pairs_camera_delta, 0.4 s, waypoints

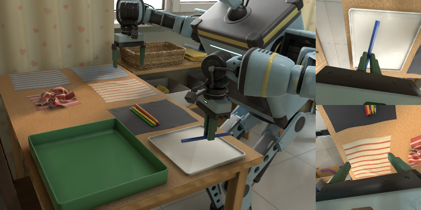R -120 -172 1292, -5 92 39, -85 17 -50, 110. L 150 86 913, -4 92 39, -36 -38 85, 11. Base. Camera 506, 5 -92 -40

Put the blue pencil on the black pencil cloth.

R: position x=+0 y=+0 z=+0 | L: position x=-57 y=-44 z=+63 rotation rx=-1.0 ry=+23.4 rz=+10.1 grip=-2
